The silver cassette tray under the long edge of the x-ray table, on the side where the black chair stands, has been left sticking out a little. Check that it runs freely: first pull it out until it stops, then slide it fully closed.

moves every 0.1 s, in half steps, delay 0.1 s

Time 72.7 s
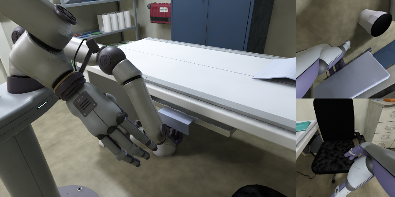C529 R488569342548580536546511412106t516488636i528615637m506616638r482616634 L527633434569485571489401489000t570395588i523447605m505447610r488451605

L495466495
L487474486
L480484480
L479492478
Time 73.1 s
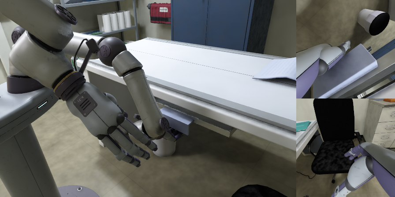C529 R488569342548580536546511412106t516488636i528615637m505616638r482616634 L526627433569485571490401489000t570395588i523447605m506447610r488451605

L480498480
L484500483
L490500489
Li500501499r500502498
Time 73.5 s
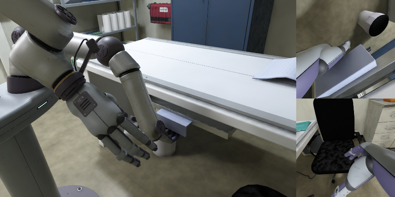C529 R488569342548580536546511412106t516488636i528615637m506616638r482616634 L522626430569484571489401489000t570395588i523447606m506447610r488450606

hold
hold
L490500489r500502498
L479500478i500501499
L464500462
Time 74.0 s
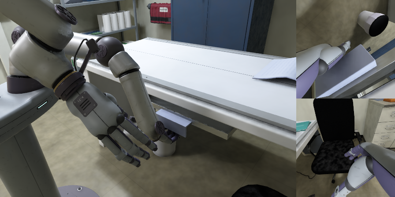C529 R488569342548580536546511412106t516488636i528615637m505616638r482616634 L522626429569484571489401489000t570395588i523447605m505447610r488451605

L451500450r500502498
L440500439
L431500430
L428500426r500502497
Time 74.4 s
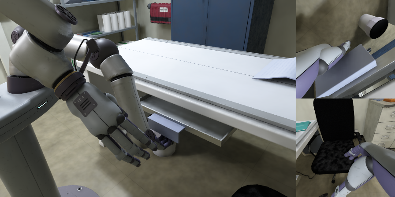C529 R488569342548580536546511412106t516488636i528615637m506616638r482616634 L512626419569484571489401489000t570395588i523447605m505447610r488451605

L428500426
L428500426
L428500427
L428500427
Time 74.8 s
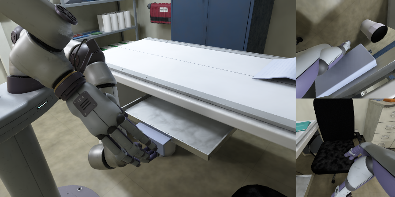C529 R488569342548580535546511412106t516488636i528615637m506616638r482616634 L497626404569484571489401489000t570395588i523448605m505447610r488452604

L428500426r500501499
L428500426
L428500426
L432500428
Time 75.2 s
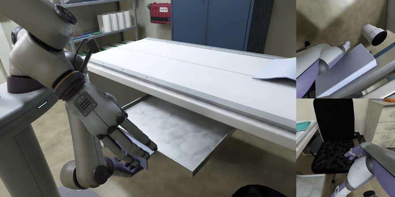C529 R488569342548580535546511412106t516488636i528615637m506616638r482616634 L482626389569484571489401489000t570395588i523448605m505447610r488452604

L435500433
L445500442
L454502453r500500499
L467502467
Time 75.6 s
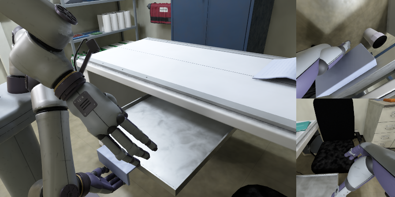C529 R488569342548580535546511412106t516488636i528615637m505616638r482616634 L469626375569485571490401489000t570395588i523448605m506447610r488452604

L477500476
L484500483i500499500
L487502486
L489502487
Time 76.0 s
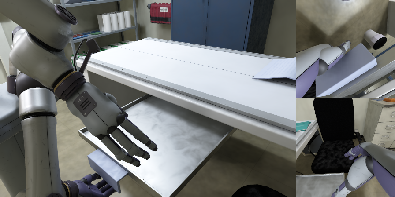C529 R488569342548580536546511412106t516488636i528615637m505616638r482616634 L464626370569485571490401489000t570395588i523448605m505447610r488451604

L489500487
L488500489
L488500489
L490502489i500501499
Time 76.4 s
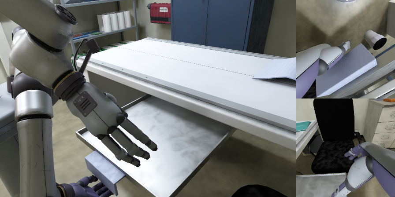C529 R488569342548580536546511412106t516488636i528615637m505616638r482616634 L462626368569485571489401489000t570395588i524447605m506447610r488450605

hold
Li500502498r500503496
R500500500
L494502492498502501500i500503497r500503495
L502502501
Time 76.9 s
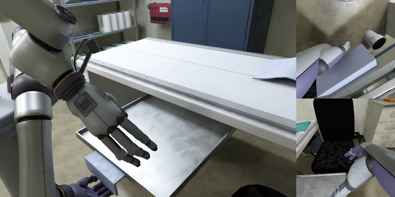C529 R488569342548580536546511412106t516488636i528615637m506616638r482616634 L462626368568484571489401488000t570395588i524446606m505447610r488450606

L513502512r500503495
L531500531
R500500500 L549500548i500499500r500500501
L564500564i500499501r500499503
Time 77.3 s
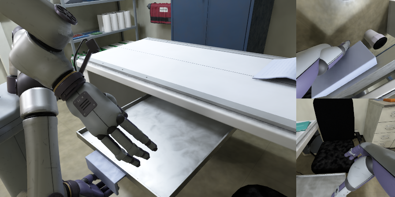C529 R488569342548580536546511412106t516488636i528615637m506616638r482616634 L466627372569485571489401489000t570394586i523449604m505447610r488453601

L572498573r500498503
L577498576t501501502
L577498578t501501502
L577498578t501501502
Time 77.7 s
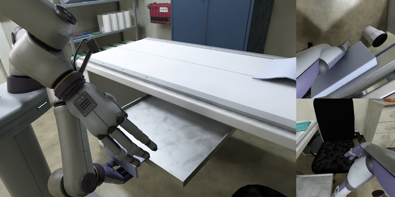C529 R488569342548580536546511412106t516488636i528615637m505616638r482616634 L481627387568485571489401489000t571394587i523448605m505447610r488451604

L575498575t500501502
L577500576
L575500575t501502502
L577498576
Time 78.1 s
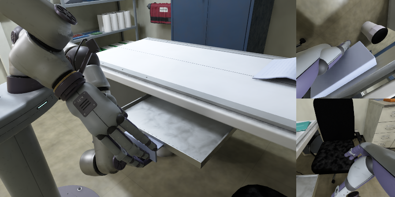C529 R488569341548580536546511412106t516488636i528615637m506616638r482616634 L496627403569485571489401489000t572395588i523448605m505447610r488451604

L575498575
L575498575
L577498576t501502501
L575498575
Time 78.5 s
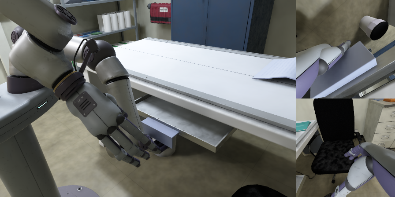C529 R488569342548580536546511412106t516488636i528615637m506616638r482616634 L512627419568484571489401489000t572395588i523448605m505447610r488451604

L575498577
L575498577t501502501
L573498575
L565496567
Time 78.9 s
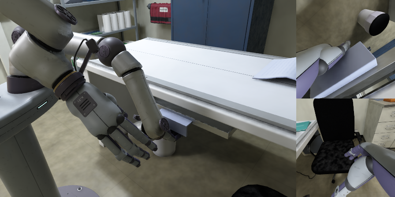C529 R488569342548580536546511412106t516488636i528615637m506616638r482616634 L527627435568484572489401489000t570395588i523448605m505447610r488451604

L555496558
L542496544
L533496533t503502501
L523498523
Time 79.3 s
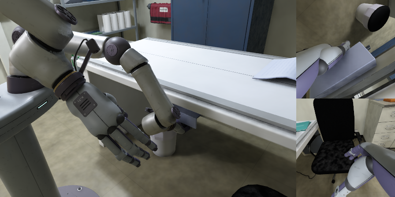C529 R488569342548580536546511412106t516488636i528615637m506616638r482616634 L538627445568484571488401489000t569395588i523448605m505447610r488451604

L516498517
L513498514t503502501
L513498512
L512498511t502501500
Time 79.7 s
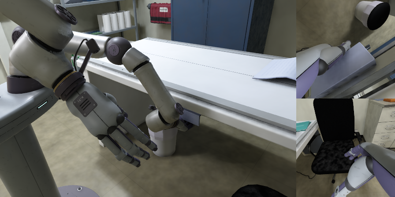C529 R488569342548580536546511412106t516488636i528615637m506616638r482616634 L541626449569484571488401489000t572396588i523448605m505447610r488451604

L512498511
L512498511t500500501
Lt499500501
Lt499500502
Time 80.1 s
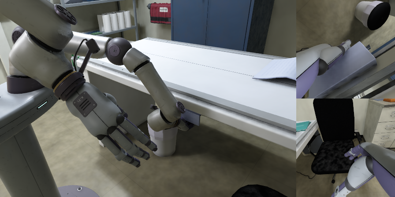C529 R488569341548580536546511412106t516488636i528615637m505616638r482616634 L542627450568485571489401489000t573395587i523448605m505447610r488451604

hold
Lt499501502i501492507m500492507r499493507
L505502503t495499501i501482514m500475517r499482515
L504512501t495499501i503466519m500455521r497465520
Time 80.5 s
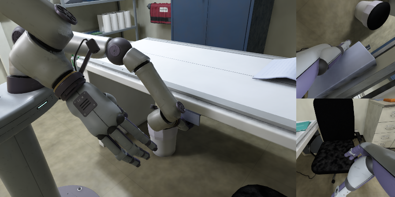C529 R488569342548580536546511412106t516488636i528615637m506616638r482616634 L542627450569485571489401489000t572394587i524444609m506443614r488447608

L499528498t500502502i503462514r497460516
L490540489t502502501m500474506
L477536477t502501500r499485502
L467522467t501500499
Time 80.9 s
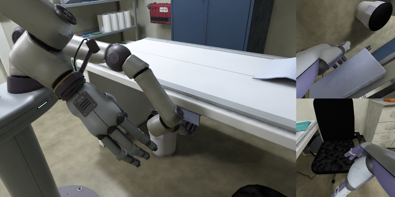C529 R488569342548580536546511412106t516488636i528615637m505616638r482616634 L541634449569484571489401489000t570395589i527404626m505400633r484406628

L454510453
L444502444i500499500
L438496436
L436492436
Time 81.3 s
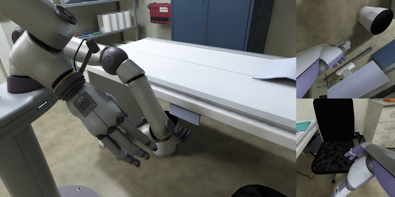C529 R488569341548580536546511412106t516488636i528615637m505616638r482616634 L531635438569485570489401489000t571395588i527402626m506398633r484404627

L437488434
L438484436
L442484444
L451484452
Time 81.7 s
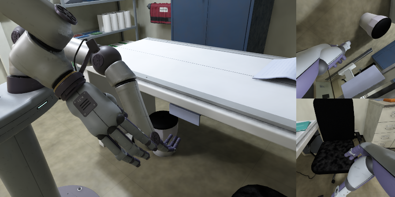C529 R488569342548580536546511412106t516488636i528615637m506616638r482616634 L517632423569485570489401489000t571395588i527402626m506398633r484404627

L465488466
L481492478
L492496492
hold
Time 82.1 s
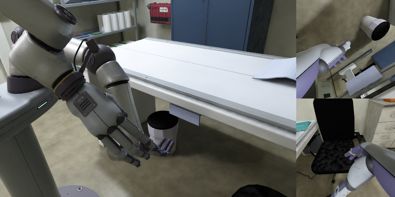C529 R488569342548580536546511412106t516488636i528615637m505616638r482616634 L510630417569485571489401489000t571395588i527402626m505398633r484404627

L500500500
hold
hold
hold
